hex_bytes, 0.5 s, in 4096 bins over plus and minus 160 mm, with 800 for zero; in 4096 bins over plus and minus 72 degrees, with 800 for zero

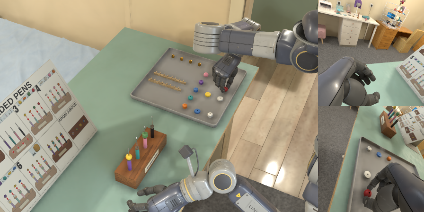R 250 1087 1212, 0 100 0, -73 0 -68, 6, tips 15 30 124, 16 59 126, 7 44 73, -10 41 65, -21 39 58. L -59 951 629, -68 57 46, 56 0 83, 25, tips 15 -27 124, 21 -66 125, 4 -67 125, -12 -67 122, -27 -69 109. Base. Camera 1111, 0 70 72, 100 0 0

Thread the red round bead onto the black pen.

817AD85768067FC89EFFF8008008008008008008018027DC8018067E27FD80D7DB8007FF800800800800BD4800800800800800800800800800800800800800800800800800800
